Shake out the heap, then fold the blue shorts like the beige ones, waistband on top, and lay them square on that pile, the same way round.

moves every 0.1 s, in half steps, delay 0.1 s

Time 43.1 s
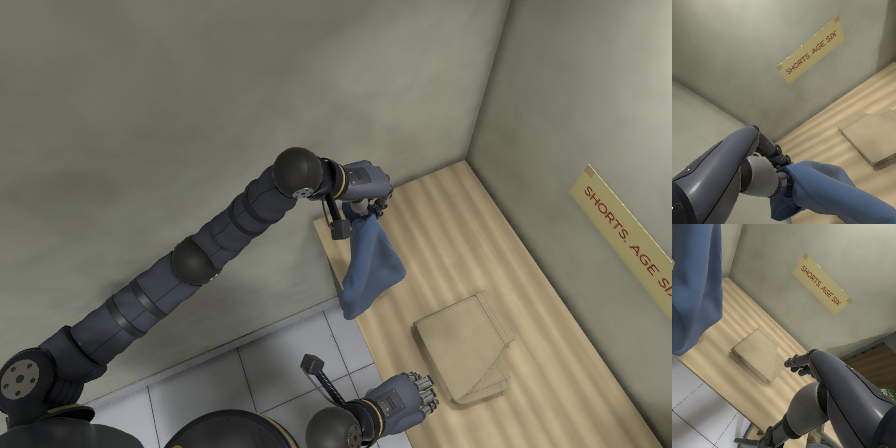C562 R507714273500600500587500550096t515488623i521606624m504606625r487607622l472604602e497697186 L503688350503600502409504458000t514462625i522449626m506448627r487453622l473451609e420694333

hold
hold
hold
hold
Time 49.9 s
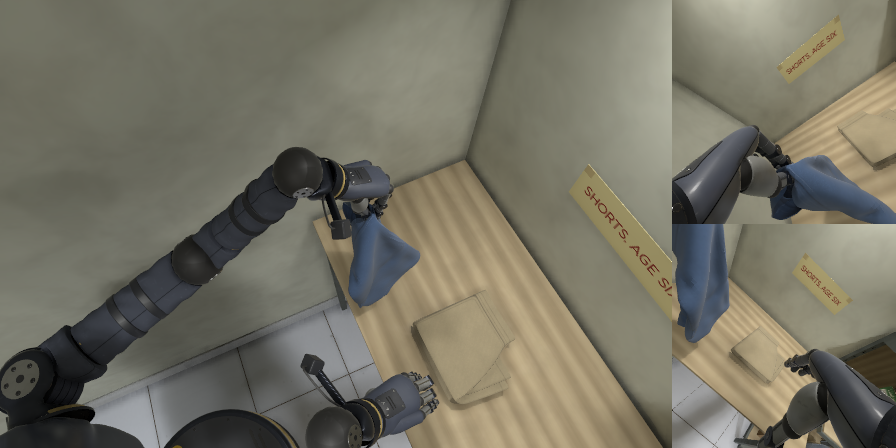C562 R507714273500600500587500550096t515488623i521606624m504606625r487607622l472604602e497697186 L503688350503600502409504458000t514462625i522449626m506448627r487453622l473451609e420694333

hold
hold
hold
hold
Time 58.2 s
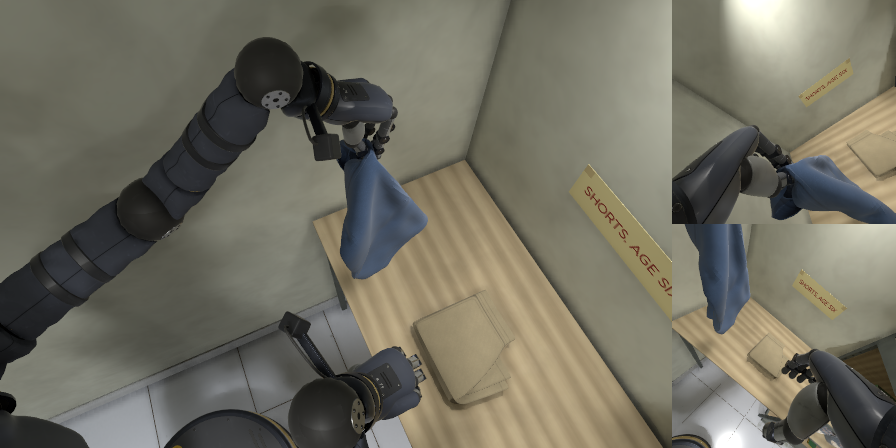C562 R497676275476597499584522550070t515505624i521589626m504590625r488590622l473592608e496656189 L503640351503600502409504458000t514462625i522449626m506448627r487453622l473451609e420646333

R448538510496502538500t500505500i500496500m500495500r500495500l500494500
R448534508496504538500t500503500m500499500
R448530508495504537500t500511499i500494499m500497499
R448526508495502537500t500502500i500499500m500499500
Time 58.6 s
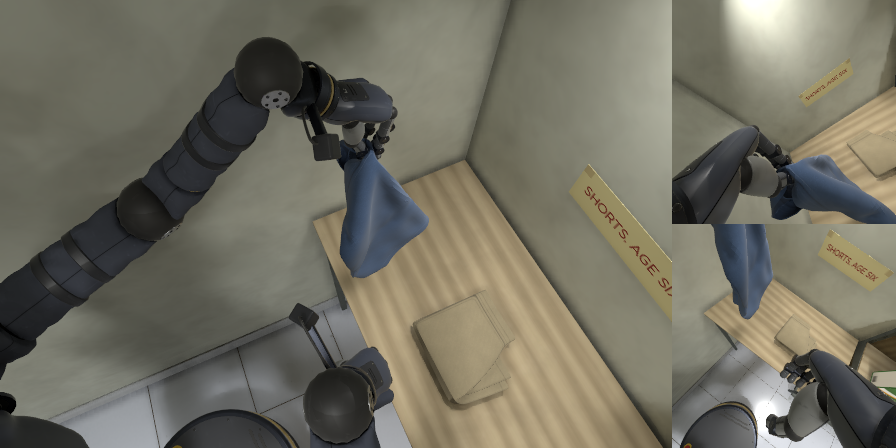C562 R485684277450587497576545547054t515513624i521582626m504582625r488582622l473583609e495663192 L503640350503600502409504458000t514462625i522449626m506448627r487453622l473451609e420646333

R447524507495502537500t500498500m500499500e495516507
R447522505495504537500i500501500e495514507
R450516504493504536500m500499500
R448514503493502536500
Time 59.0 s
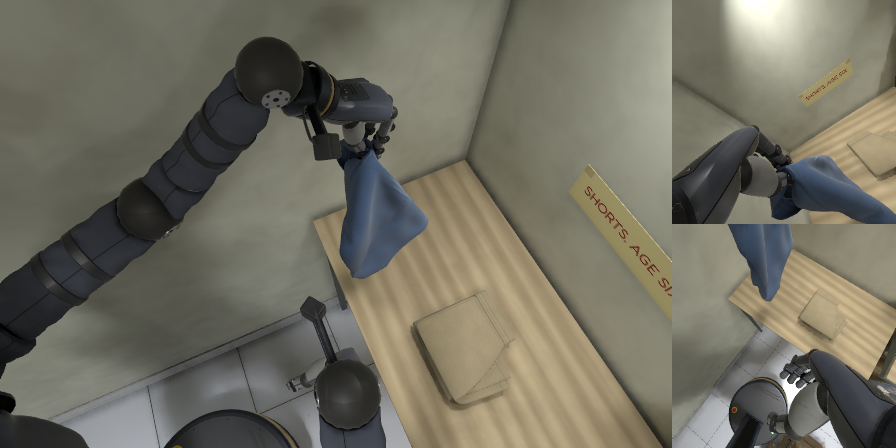C562 R473689279429570495562566543051t515514624i521581625m504581625r488581622l473583609e493667194 L503640351503600502409504458000t514462625i522449626m506448627r487453622l473451609e420646333

R450510504493504536500
R452508505493504536500
R453504503490502537500
R455500502490502537500
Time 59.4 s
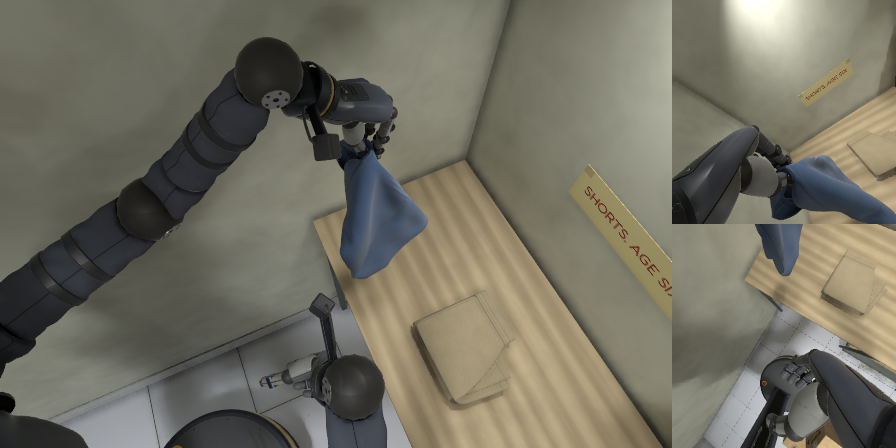C562 R462691280412548494543582538052t515513624i521580625m504580625r488581622l473583609e491674197 L503640351503600502409504458000t514462625i522449626m506448627r487453622l473451609e420646333

R457498503490504537500
R459496504490504537500
R460494502490502537500
R462492503489502535500
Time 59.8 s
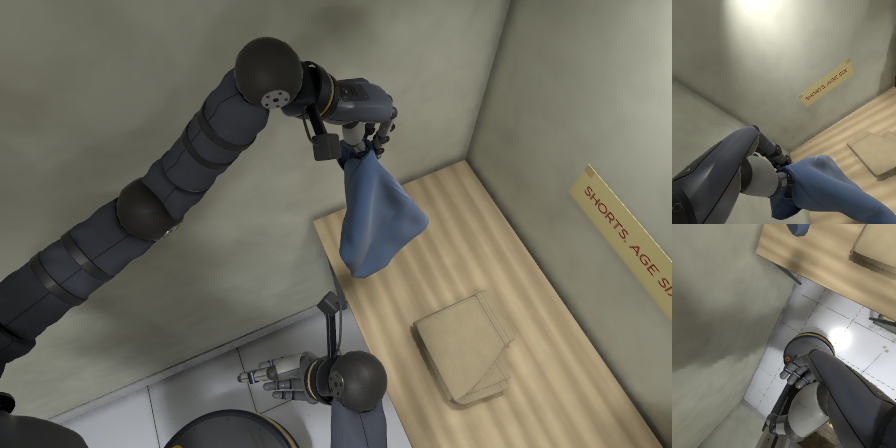C562 R452689281403522493519594530052t515513624i521580625m504580625r488581622l473583609e488680199 L503640351503600502409504458000t514462625i522449626m506448627r487453622l473451609e420646333

R466490503489502535500
R470488504488502536500
R472486503487502538500
R474486504488502536500
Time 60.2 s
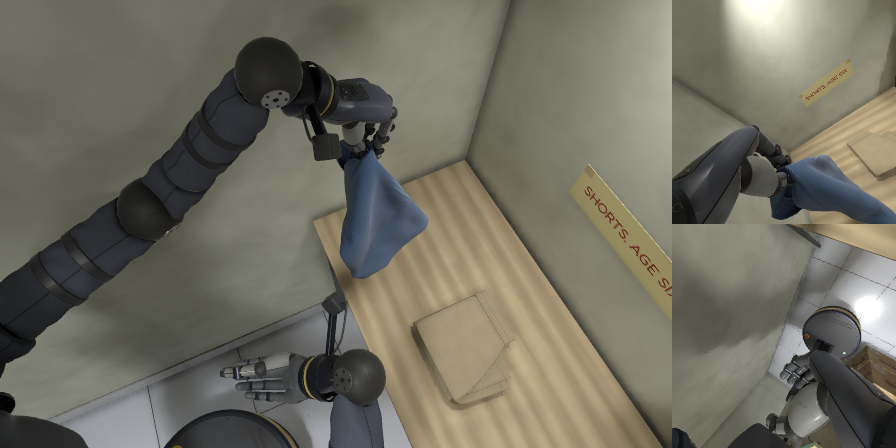C562 R445686281400495494494597522052t515513624i521580625m504580625r488581622l473583609e484686201 L503640351503600502409504458000t514462625i522449626m506448627r487453622l473451609e420646333

R477484503488500536500
R479482504488500536500
R483482503488500536500e486518502
R486482502488500536500e494510499
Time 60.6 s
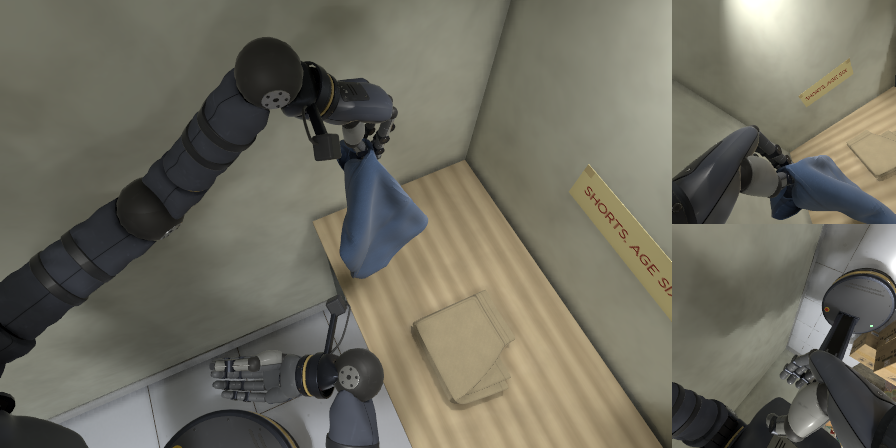C562 R440682282405468497467594513052t515513624i521580625m504580625r488581622l473583609e480693203 L503640351503600502409504458000t514462625i522449626m506448627r487453622l473451609e420646333

R489482504488498536500e491512500
R494482504488498536500e493508501
R496482505486498536500e494508499
R498484504486498536500
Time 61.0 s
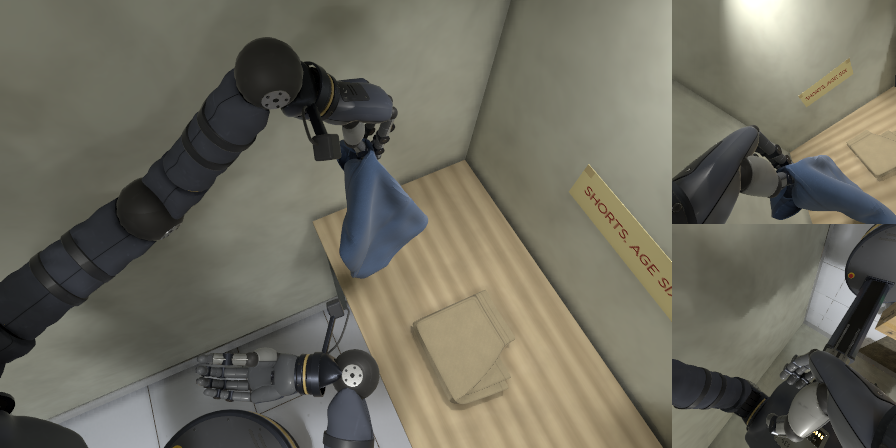C562 R438677283418443500443582505052t515513624i521580625m504580625r488581622l473583609e479695203 L503640350503600502409504458000t514462625i522449626m506448627r487453622l473451609e420646333

R502484505488498536500
R505484504488498536500
R507486505488496536500
R511488505488496536500
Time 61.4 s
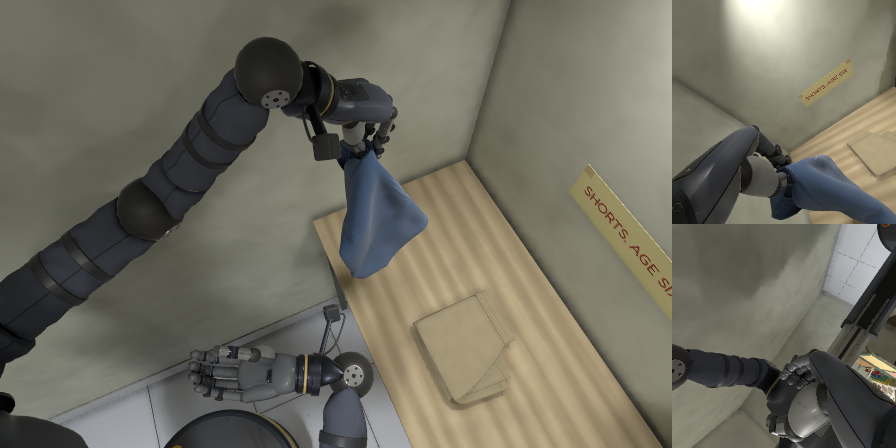C562 R439672285436424505424564497052t515513624i521580625m504580625r488581622l473583609e475699203 L503640351503600502409504458000t514462625i522449626m506448627r487453622l473451609e420646333

R513490506488496536500
R517492505488496536500
R519492506490494537500
R522496505490494537500
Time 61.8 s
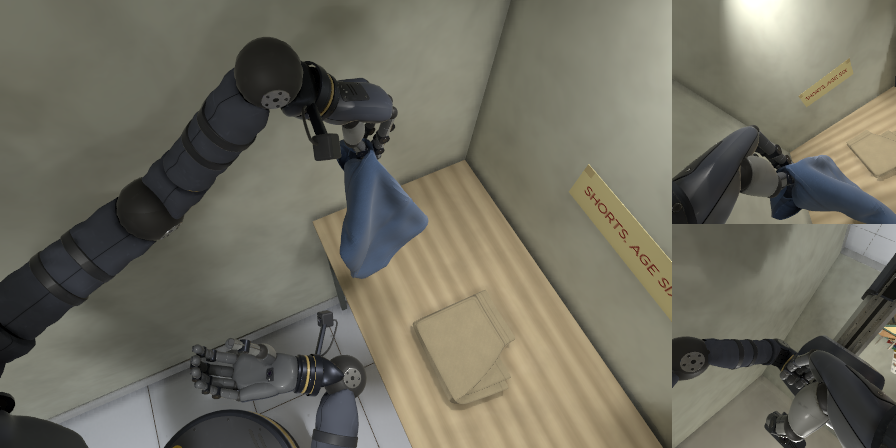C562 R443670286458410511409541490052t515513624i521580625m504580625r488581622l473583609e470705204 L503640351503600502409504458000t514462625i522449626m506448627r487453622l473451609e420646333

R522498505490496537500
R524502504491496535500
R527504503493494536500
R529506504492494538500
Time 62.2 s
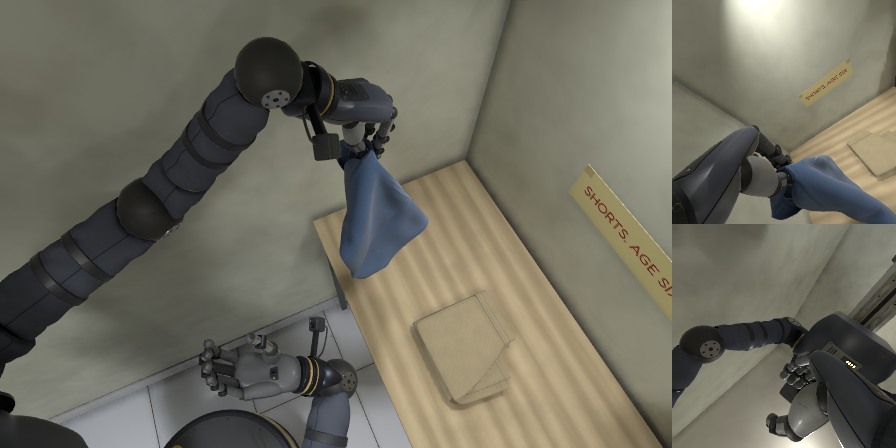C562 R449669288483403517402514484052t515513624i521580625m504580625r488581622l473583609e464710205 L503640351503600502409504458000t514462625i522449626m506448627r487453622l473451609e420646333

R529510504492494538500e475518502
R529514504493494536500
R530518502495494537500
R531522503495494537500
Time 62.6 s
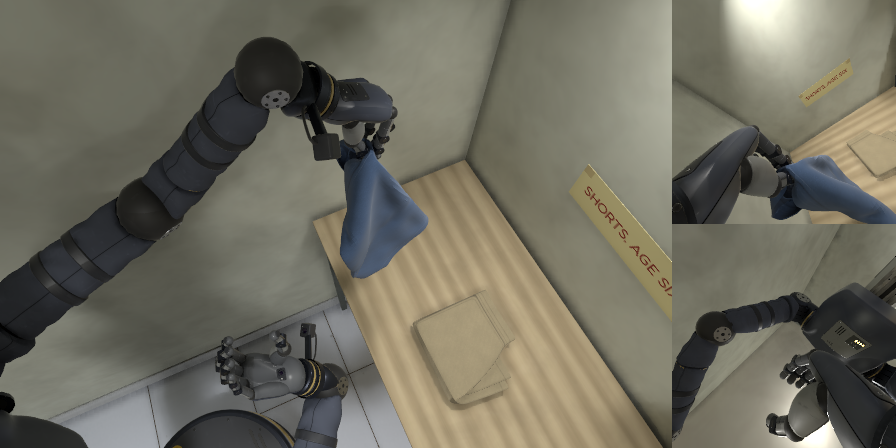C562 R456671289509403522403486479052t515513624i521580625m504580625r488581622l473583609e458714205 L503640351503600502409504458000t514462625i522449626m506448627r487453622l473451609e420646333

R532524501495494537500
R532526501496494538500
R532530501496494538500
R531536499497494536500
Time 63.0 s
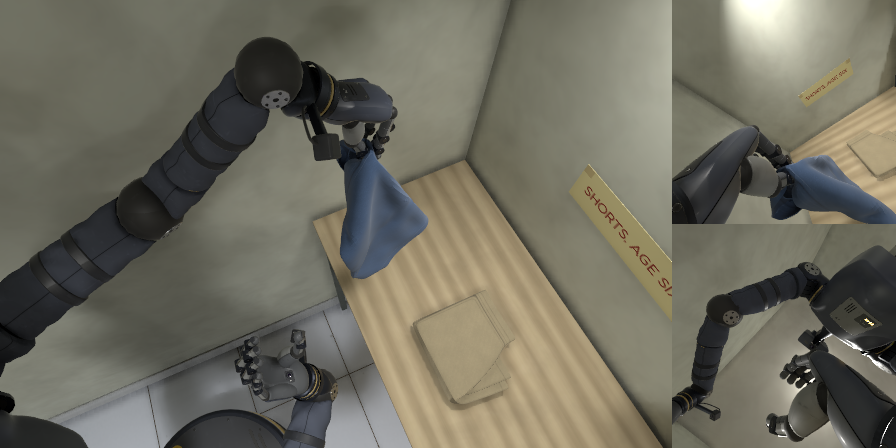C562 R465676290534410527412460476052t515513624i521580625m504580625r488581622l473583609e451718206 L503640351503600502409504458000t514462625i522449626m506448627r487453622l473451609e420646333

R529538498499494537500
R529540498499494537500e483508499
R528544497499496537500e489506495
R524536495500498530500e486508496
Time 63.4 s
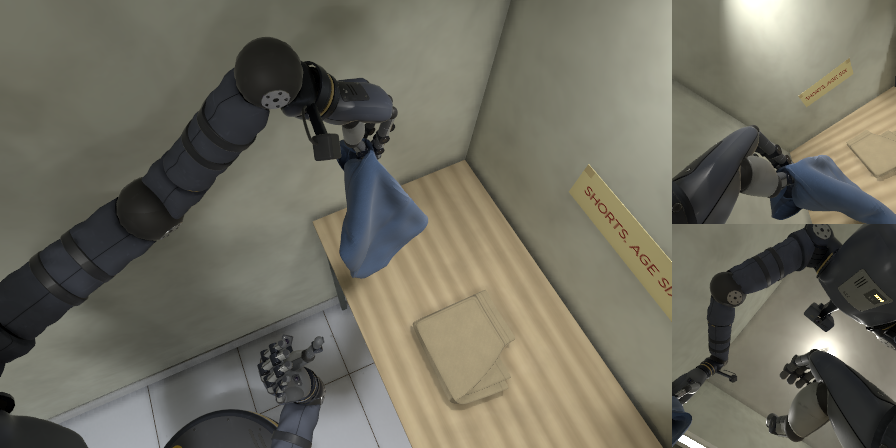C562 R472685290555423530427437472052t515513624i521580625m504580625r488581622l473583609e445720206 L502640351503600502409504458000t514462625i522449626m506448627r487453622l473451609e420646333

R515528496499498522500e490506498
R507516499500498511500e496502498
R501506498500500504500
hold
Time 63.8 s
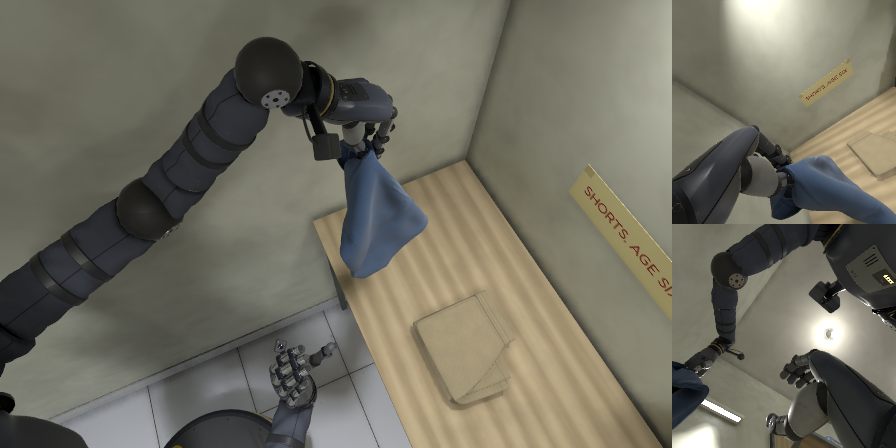C562 R476692289567433532439426472052t515513624i521580625m504580625r488581622l473583609e444721205 L503640351503600502409504458000t514462625i522449626m506448627r487453622l473451609e420646333

R500498500
R500498500 L499498497
L500500491500498500500
L501502483501496498500
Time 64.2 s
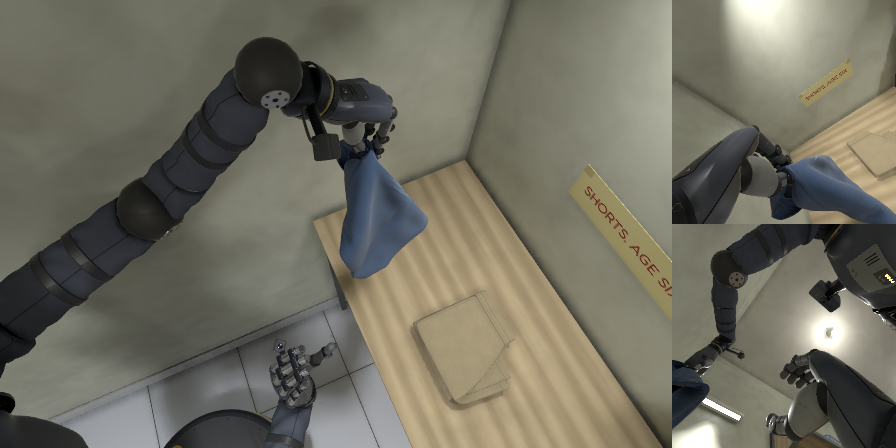C562 R476692289567433531439426472052t515513624i521580625m504580625r488581622l473583609e443721205 L502640350503600502409504458000t514462625i522449626m506448627r487453622l473451609e420646333

L502506475501494498500
L502506466502494496500
L503506458504492495500
L504508451504490495500e501514498
